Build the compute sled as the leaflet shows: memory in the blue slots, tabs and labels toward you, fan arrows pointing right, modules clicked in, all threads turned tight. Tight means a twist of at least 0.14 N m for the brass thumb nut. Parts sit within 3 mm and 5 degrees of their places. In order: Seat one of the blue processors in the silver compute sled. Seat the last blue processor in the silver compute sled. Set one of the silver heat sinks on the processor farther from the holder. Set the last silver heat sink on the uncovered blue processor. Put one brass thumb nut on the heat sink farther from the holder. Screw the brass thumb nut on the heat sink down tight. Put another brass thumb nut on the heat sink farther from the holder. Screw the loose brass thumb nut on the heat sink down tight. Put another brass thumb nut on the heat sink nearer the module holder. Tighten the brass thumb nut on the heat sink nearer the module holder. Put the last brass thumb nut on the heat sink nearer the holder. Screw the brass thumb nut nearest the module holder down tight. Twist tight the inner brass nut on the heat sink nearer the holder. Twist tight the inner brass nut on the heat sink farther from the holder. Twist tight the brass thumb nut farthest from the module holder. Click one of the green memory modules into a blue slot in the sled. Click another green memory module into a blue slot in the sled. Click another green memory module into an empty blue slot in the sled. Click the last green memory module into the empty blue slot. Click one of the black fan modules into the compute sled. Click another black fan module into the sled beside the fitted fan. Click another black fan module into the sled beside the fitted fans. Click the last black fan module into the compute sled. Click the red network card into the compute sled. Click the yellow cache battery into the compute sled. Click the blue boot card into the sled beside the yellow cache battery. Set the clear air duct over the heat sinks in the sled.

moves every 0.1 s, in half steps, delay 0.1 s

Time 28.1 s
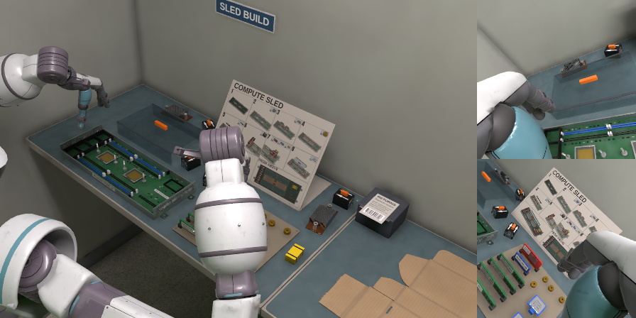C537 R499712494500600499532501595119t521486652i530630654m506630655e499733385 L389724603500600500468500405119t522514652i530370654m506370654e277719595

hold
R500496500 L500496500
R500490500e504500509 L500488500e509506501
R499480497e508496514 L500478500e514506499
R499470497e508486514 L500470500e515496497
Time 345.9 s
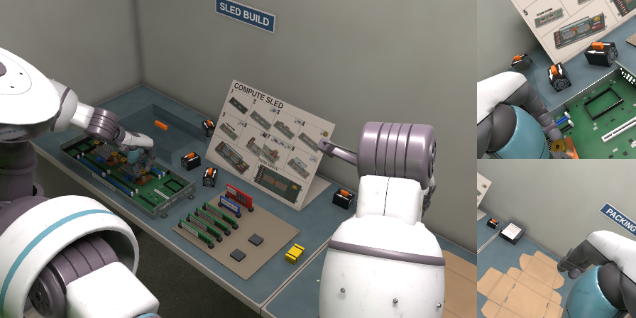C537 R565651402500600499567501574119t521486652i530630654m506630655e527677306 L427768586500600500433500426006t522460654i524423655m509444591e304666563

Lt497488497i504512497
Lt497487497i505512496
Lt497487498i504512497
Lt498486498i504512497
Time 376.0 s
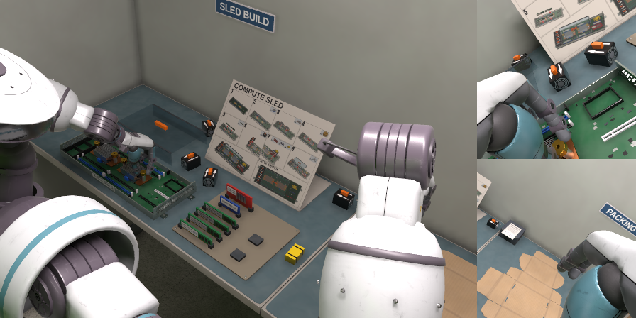C537 R565651402500600499567501574119t521486652i530630654m506630655e527677306 L427768586500600500433500426000t507454654i537430655m509444591e304666563

Lt501505500i499494500
Lt508508500i492492500
Lt514510500i486492500
Lt515508500i487494500
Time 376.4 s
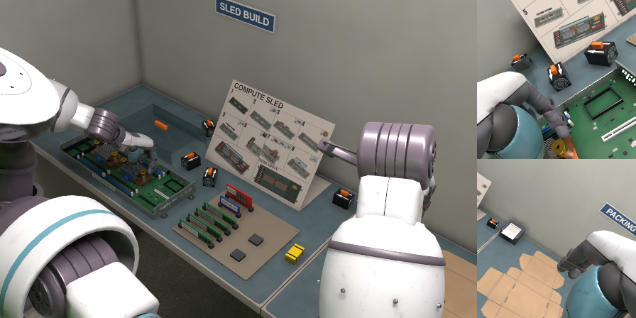C537 R565651402500600499567501574119t521486652i530630654m506630655e527677306 L427768586499600500433500426006t510459654i534422655m509444591e304666563

Lt510500499i492501499
Lt505492498i498508498
Lt502487498i500513498
Lt498488498i501512498
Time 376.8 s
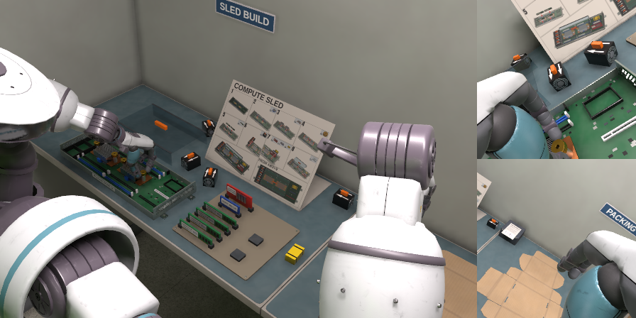C537 R565651402500600499567501574119t521486652i530630654m506630655e527677306 L427768586499600500433500426007t522461653i524423654m509444591e304666563

Li502511498
Lt498489497i504511497
Lt497488497i504511497
Lt496487497i505512496
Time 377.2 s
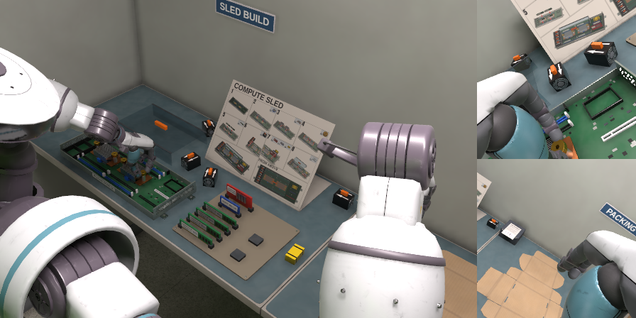C537 R565651402500600499567501574119t521486652i530630654m506630655e527677306 L427768586500600500433500426005t519460654i527424655m509444591e304666563

Lt496486498i505512497
Lt496485498i504513497
Lt498485498i502513497
Lt500485498i501513497
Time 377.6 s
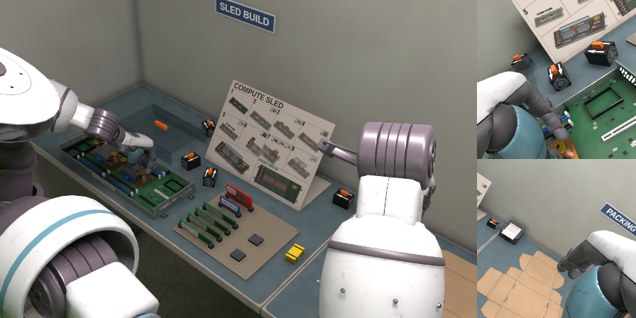C537 R565651402500600499567501574119t521486652i530630654m506630655e527677306 L427768586500600500433500426000t512456654i534428655m509444591e304666563

Lt495497499i503502500
Lt494500499i504499500
Lt494501499i504497499
Lt498504500i501495500
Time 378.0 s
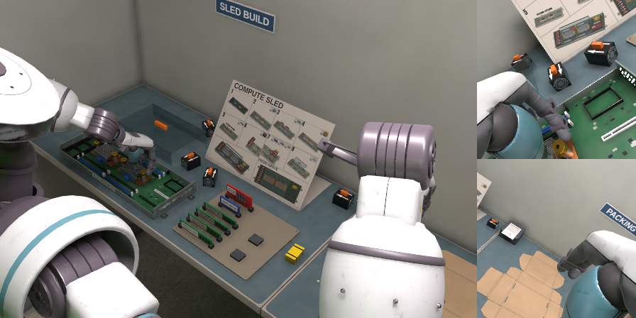C537 R565651402500600499567501574119t521486652i530630654m506630655e527677306 L427768586499600500433500426000t505455653i539428655m509444591e304666563

Lt505507500i495492500
Lt513509500i489492500
Lt516508500i486494500
Lt512503500i490499500
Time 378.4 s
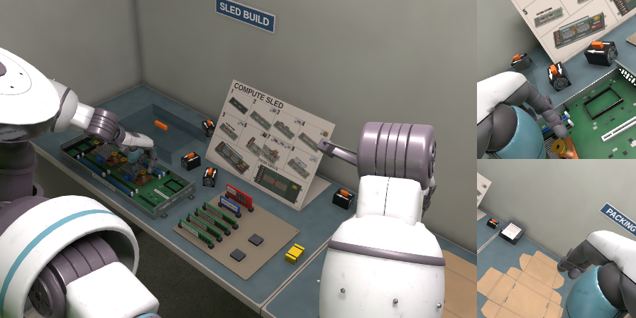C537 R565651402500600499567501574119t521486652i530630654m506630655e527677306 L427768586499600500433500426009t514462654i531420655m509444591e304666563

Lt506495499i495506499
Lt503488498i500512498
Lt501487498i501513498
Lt498489498i502511498
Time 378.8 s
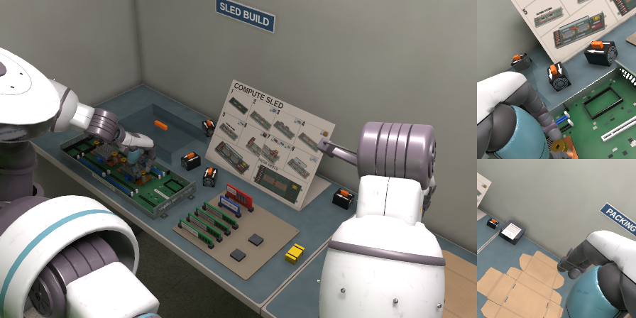C537 R565651402500600499567501574119t521486652i530630654m506630655e527677306 L427768586499600500433500426006t522460653i524423655m509444591e304666563

Li503511497
Lt497489497i504511497
Lt496488497i505512496
Lt495487497i505512496
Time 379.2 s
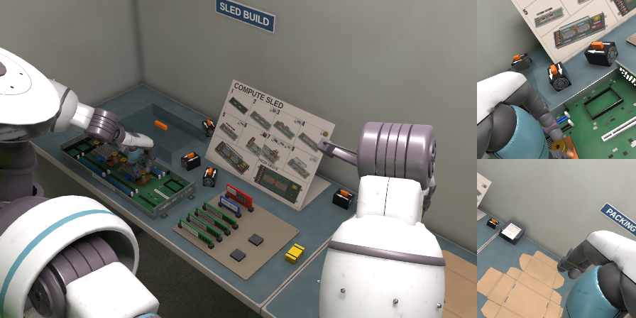C537 R565651402500600499567501574119t521486652i530630654m506630655e527677306 L427768586500600500433500426005t520459654i526424655m509444591e304666563

Lt495486498i504513497
Lt496485498i503513497
Lt497484498i502514497
hold
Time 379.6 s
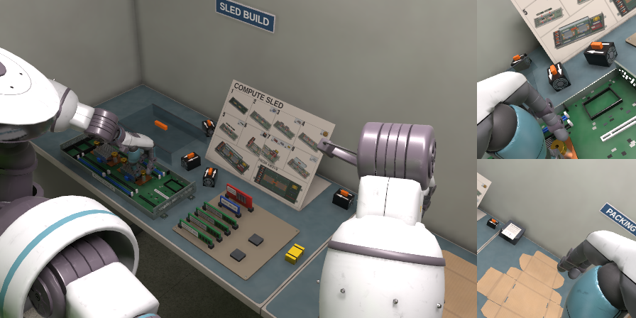C537 R565651402500600499567501574119t521486652i530630654m506630655e527677306 L427768586500600500433500426000t514457655i535430655m509444591e304666563

Lt492497498i504499500
Lt490500498i505495500
Lt493501498i504494500
L501500503t501505500i498492501
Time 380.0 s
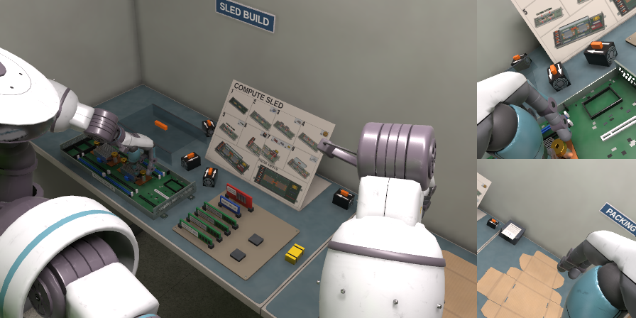C537 R565651402500600499567501574119t521486652i530630654m506630655e527677306 L427768586499600500433500426000t505456653i540428655m509444591e304666563

Lt510508500i491492500
Lt515508500i486493500
Lt514505500i488497500
Lt508498499i493503499
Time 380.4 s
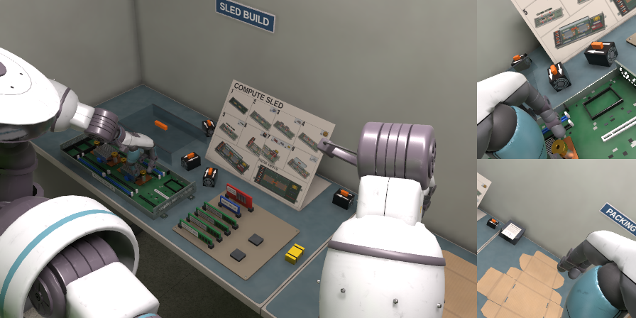C537 R565651402500600499567501574119t521486652i530630654m506630655e527677306 L427768586499600500433500426011t517463653i528419655m509444591e304666563

Lt504491498i498510498
Lt502487498i501513498
Lt499488498i502511498
Lt498489498
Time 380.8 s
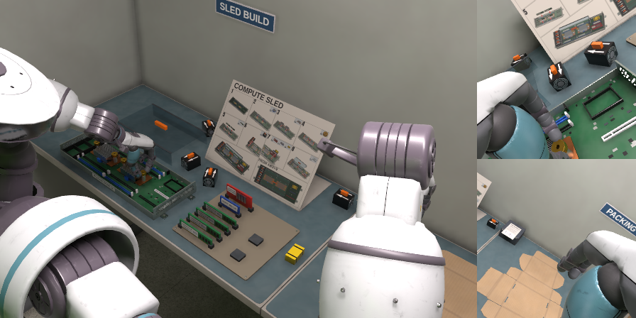C537 R565651402500600499567501574119t521486652i530630654m506630655e527677306 L427768586500600500433500426006t521460653i524424655m509444591e304666563

Lt497488497i503511497
Lt497488497i504511497
Lt496487498i505512497
Lt495486498i505513497
Lt495485498i504513497
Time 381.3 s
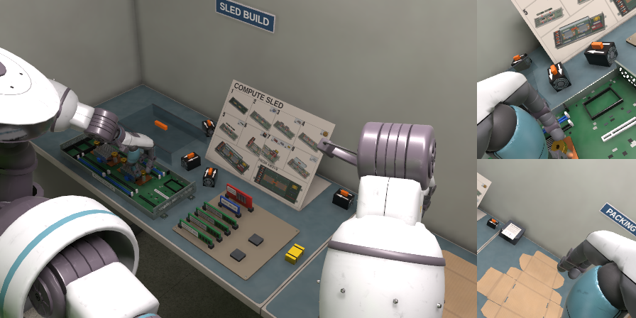C537 R565651402500600499567501574119t521486652i530630654m506630655e527677306 L427768586500600500433500426004t519459654i528425655m509444591e304666563

Lt497484497i503514496
Lt498484497
Lt493496499i503500500
Lt491499499i505496501
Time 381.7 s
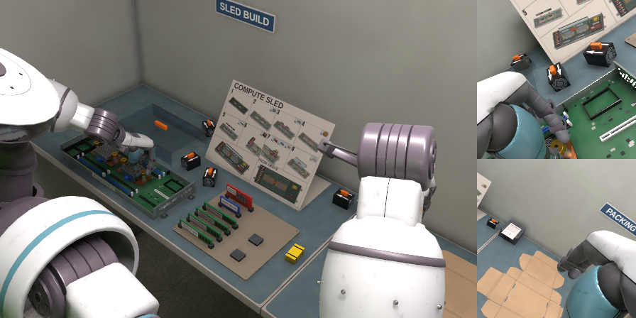C537 R565651402500600499567501574119t521486652i530630654m506630655e527677306 L427768585499600500433500426000t514456655i536432654m509444591e304666563

Lt492500499i505495501
Lt499503499i501494500
Lt506507500i493492500
Lt513508500i487491500
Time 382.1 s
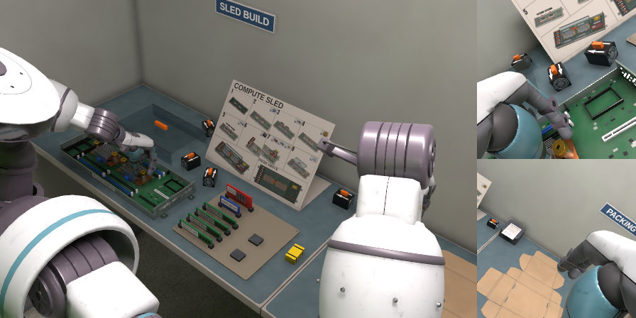C537 R565651402500600499567501574119t521486652i530630654m506630655e527677306 L427768586499600500433500426001t505457654i540427655m509444591e304666563

Lt515507500i486494500
Lt511501499i491500500
Lt505494498i496507499
Lt502488498i500513498
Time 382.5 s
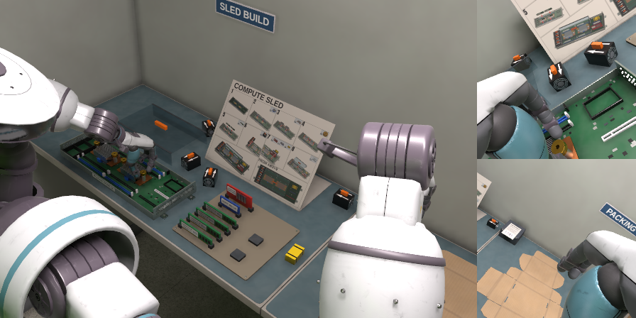C537 R565651402500600499567501574119t521486652i530630654m506630655e527677306 L427768586499600500433500426012t521464654i525419655m509444591e304666563

Lt499488497i502513497
Lt498489498
Lt498489497i503511497
Lt497488498i503511497
Lt496487498i504512497
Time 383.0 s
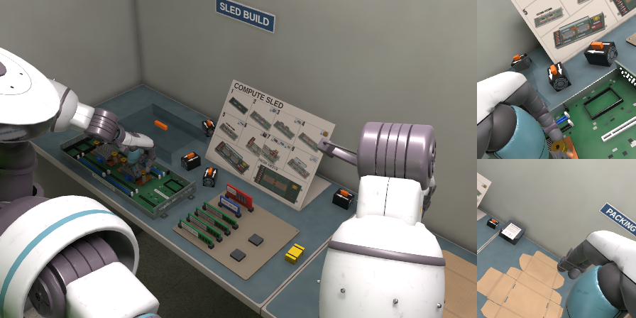C537 R565651402500600499567501574119t521486652i530630654m506630655e527677306 L427768586500600500433500426005t521460653i525424655m509444591e304666563

Lt496486498i505512497
Lt496485497i505513497
Lt496485497i503513497
Lt497484497i501514496
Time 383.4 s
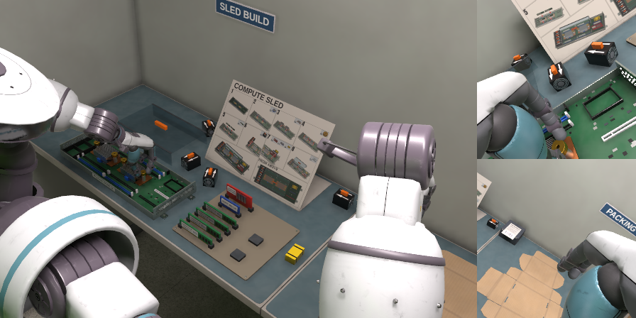C537 R565651402500600499567501574119t521486652i530630654m506630655e527677306 L427768586500600500433500425003t517458654i532426655m509444591e304666563

Lt492495499i503501500
Lt492497499i505498501
Lt491499499i506496501
Lt497501499i503495500
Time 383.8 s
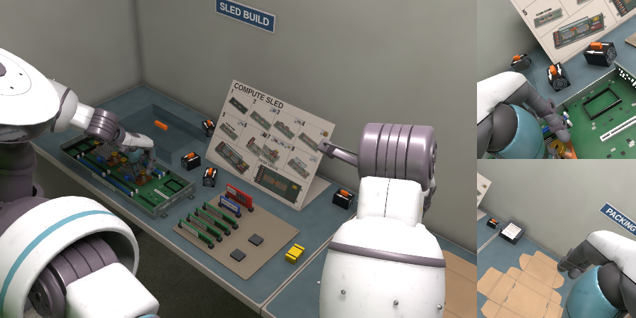C537 R565651402500600499567501574119t521486652i530630654m506630655e527677306 L427768586499600500433500426000t508456654i537430655m509444591e304666563

Lt504506500i496493500
Lt511508500i489492500
Lt515508500i486493500
Lt512504499i489497499
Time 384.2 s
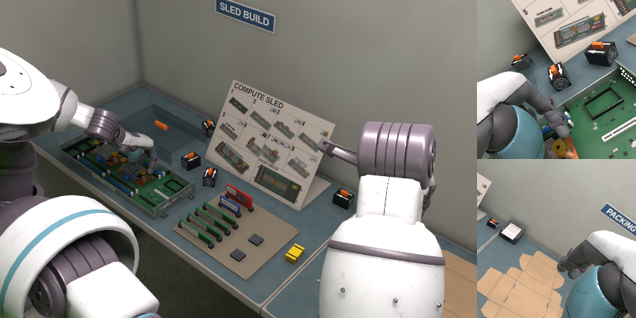C537 R565651402500600499567501574119t521486652i530630654m506630655e527677306 L427768586499600500433500426008t512461654i532421656m509444591e304666563

Lt507497499i494504499
Lt504490498i499511498
Lt502487498i501513498
Lt499489498i502511498
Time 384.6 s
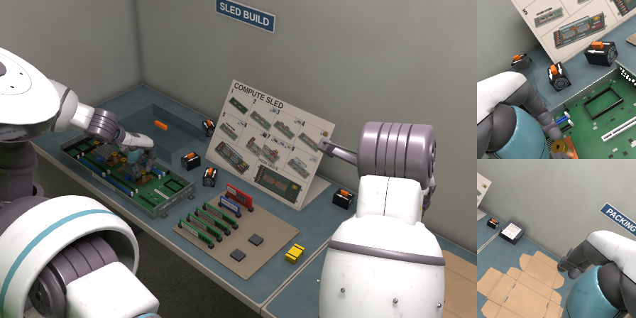C537 R565651402500600499567501574119t521486652i530630654m506630655e527677306 L427768586499600500433500426007t522461653i524423655m509444591e304666563

Lt498489497
Lt498489497i503511497
Lt498488497i504511496
Lt497487498i505512497
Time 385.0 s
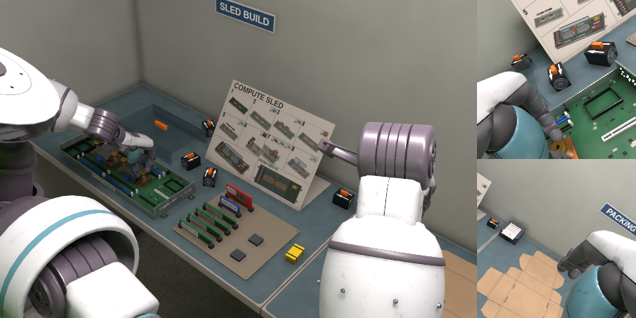C537 R565651402500600499567501574119t521486652i530630654m506630655e527677306 L427768586500600500433500426005t520460653i526424655m509444591e304666563

Lt496487498i504512497
Lt496486497i503512497
Lt497486497i502512496
Lt497486497i501512496
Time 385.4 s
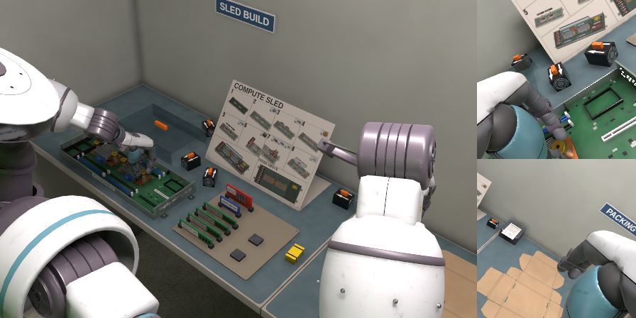C537 R565651402500600499567501574119t521486652i530630654m506630655e527677306 L427768586500600500433500425003t516458654i532426655m509444591e304666563

Lt493498499i503500500
Lt492501499i504495501
Lt493502499
Lt500504499i499494500
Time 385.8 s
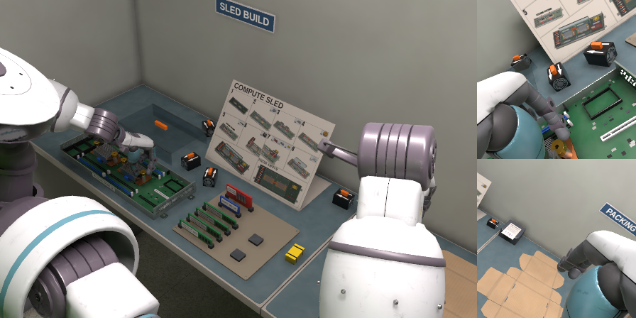C537 R565651402500600499567501574119t521486652i530630654m506630655e527677306 L427768586499600500433500426002t509458654i536426655m509444591e304666563

Lt507506500i493494500
Lt512506500i489494500
Lt512504500i490496500
Lt508498500i494502500
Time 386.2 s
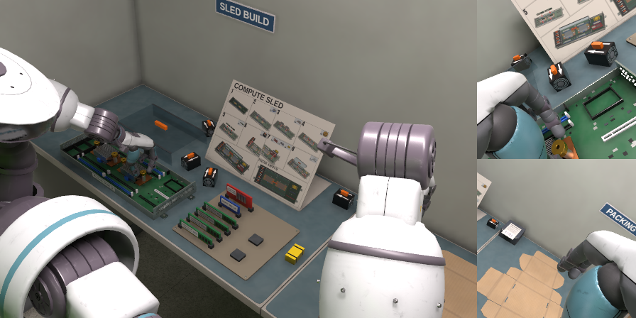C537 R565651402500600499567501574119t521486652i530630654m506630655e527677306 L427768586500600500433500426012t517464653i528419655m509444591e304666563

Lt504492499i498509499
Lt502487498i500514498
Lt499488497i501512497
hold
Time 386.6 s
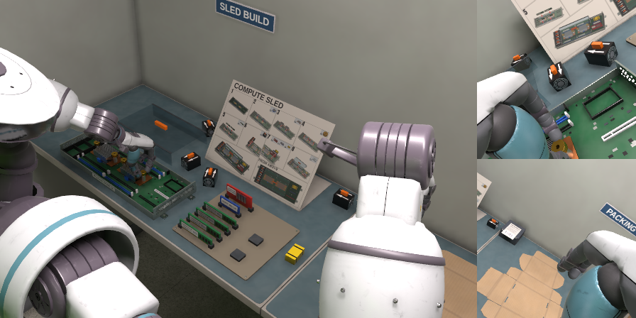C537 R565651402500600499567501574119t521486652i530630654m506630655e527677306 L427768586500600500433500426006t521460653i524424655m509444591e304666563

Lt498489498i502510497
Li503510497
hold
Lt498488497i503511497
hold
Lt497488497i502511497
Li502511497
Lt496500500i502499500
